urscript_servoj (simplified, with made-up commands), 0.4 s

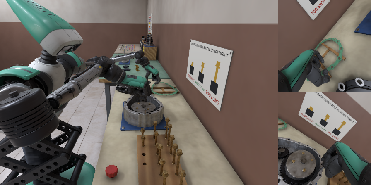R joints 126 58 -91 134 53 -76 82, 535 -106 131, 32 10 -94, 95 1 33, 0, tips 21 44 80, 18 48 125, 6 43 74, -10 40 66, -22 39 60. L joints 83 67 -51 94 79 -70 4, 623 334 39, -2 0 -100, -94 33 2, 12, tips 17 -28 106, 17 -67 107, 6 -44 75, -10 -40 66, -21 -39 60. Torso joints 115. Base. Camera 485 -762 429, 4 92 -38, 100 -4 1
right: servoj([2.2067, 1.0054, -1.5946, 2.3342, 0.9256, -1.3296, 1.4352])
right: rq_move(255)
right: set_thumb([0.021, 0.044, 0.080])
right: set_index([0.018, 0.048, 0.125])
right: set_middle([0.006, 0.043, 0.074])
right: set_ring([-0.010, 0.040, 0.066])
right: set_little([-0.022, 0.039, 0.060])
left: servoj([1.4413, 1.1640, -0.8980, 1.6470, 1.3774, -1.2139, 0.0651])
left: rq_move(222)
left: set_thumb([0.017, -0.028, 0.106])
left: set_index([0.017, -0.067, 0.107])
left: set_middle([0.006, -0.044, 0.075])
left: set_ring([-0.010, -0.040, 0.066])
left: set_little([-0.021, -0.039, 0.060])
set_torso([0.115])
set_base([0.000, 0.000, 0.0000])

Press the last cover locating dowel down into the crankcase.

right: servoj([2.1731, 1.1011, -1.6236, 2.3747, 0.8728, -1.2981, 1.4259])
left: servoj([1.4384, 1.1638, -0.8998, 1.6474, 1.3755, -1.2115, 0.0659])
left: set_index([0.017, -0.066, 0.107])
left: set_middle([0.006, -0.044, 0.074])
set_base([0.000, 0.000, 0.0003])
